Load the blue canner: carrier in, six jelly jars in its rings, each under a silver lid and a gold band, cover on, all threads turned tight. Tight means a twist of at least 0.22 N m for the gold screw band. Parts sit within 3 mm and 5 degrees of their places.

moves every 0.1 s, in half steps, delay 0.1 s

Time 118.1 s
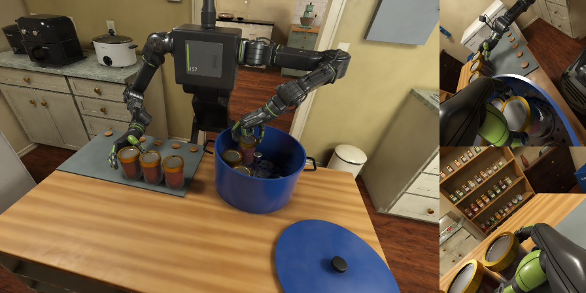C537 R428629395552531420416500446093t515493624i524601625m506600625r490541566l479540559e393625516 L533613414500600500599500487064t515493624i523415625m506414625r490457556l478458551e611554457

Rt500508500i500493500m500492500 L498498504i499518498
R496498504t500513500i500488500m500487500 L499508510498500500500t502464493i499517498
R494498506t500512500i500489500m500487500 L499516514t502465494i498516499m501518497
R494498504t500512500i500489500m500488500 L499518512498500500500
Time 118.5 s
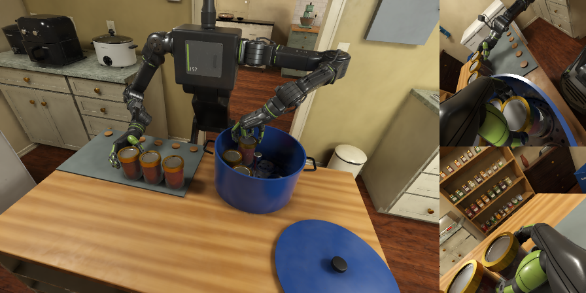C537 R427629395552531420416500446073t515503624i524591625m506590625r490541566l479540559e393625516 L533615415499600499599500487063t515493624i524415625m506414625r490457556l478458551e611555458

Rt500504500i500499500m500498500r500500499 L498516506t502467495m500517497
Rt501516499i499495500m500494499r500500497l500500498 L498514502
Rt502532496i499487500m500487498 L498512502
Rt503540492i499481499m500481496r500500497l500500497 L500510502t503464493i498517498m500519496
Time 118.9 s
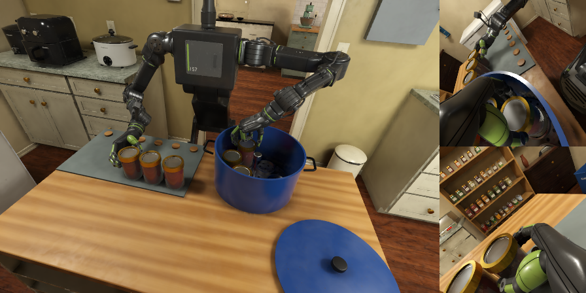C537 R427629395552531420416500446063t515509624i523587626m506586625r490541564l479540558e392625516 L533619416499600499599501487064t515493624i524415625m506413626r490457556l478458551e612556458

Rr500500497 L500506502t503462493i498518498m500520496
Rt503541489i499477497m499477495r500500497l501500498 L498500502
Rr500500497l501501498
Rr500500497l500501498 L498498502
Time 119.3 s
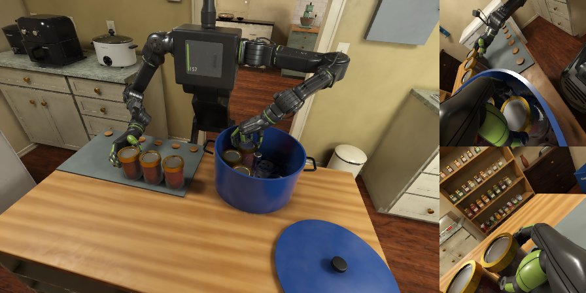C537 R427629396552531420416500446061t515510625i524586626m506586625r490541561l479540555e392625516 L533621416499600499599501487064t515493625i523415625m506414626r490457556l478458551e611556458

Ri498479497l500500498
R500494504t502536492i498482498m500480496r500501497l500500498 L498500502t501473497i499512499m500514498
R501482508t502532494i499484498m500483497l500501498 L498500502500498500500t500492500i500504500m500504500
R503470518t502528496i500486499m500485498 L500498504500496498500t500501500i500499500m500499500
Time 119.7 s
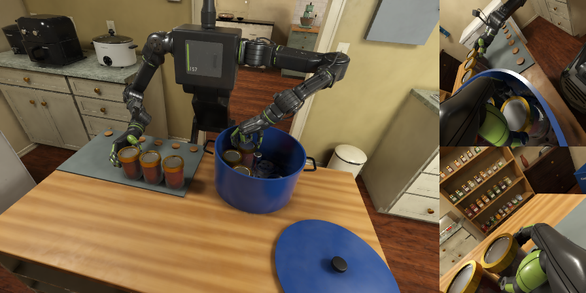C537 R427629396552531420416501446061t514510624i523585626m506586625r491541558l479540553e392625516 L532621416499600499599501487064t515493624i524415625m506414626r490457556l478458551e611556458

R507472544t504524497i500488499m500487498r499501499l500501499 L500496504500496498500t500503500i500496500m500496500
R517482571t504522497i499489499m500488498e498496556 L500492504t500505500i499495500m500495500
R532490588498504500500t504522498i499490500r499501499e519506569 L500480504t500510500i500489500m500490500r500503503l500500503
R548492585498512500500t505528496i499487499m500485497r500501499e551522567 L498464502t500506500i500493500m500494500r500502506l500501504
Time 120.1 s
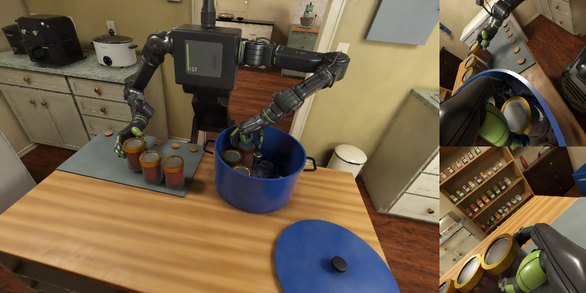C537 R430625406551531420416500446062t514509624i523585625m506586625r490542556l478542551e391624523 L533620416500600499599500489074t515498625i523410625m506409626r490458556l478458551e612556458

R568496564500522500500t505534494i499484499m500482497e599544546 L498438502i500497500r500501505l501503504
R585496540500530500500t505540491i499481498m500480496e642556523 L498414500500496502500t500499500m500501500r500500503l501502504
R596498524498534500500t505541490i499480497m500479495e658550501 L494406500500476502500t500499500r500500502l500500503
R595498518498536500500e633534477 L486416501500456500500r500500502l500500503
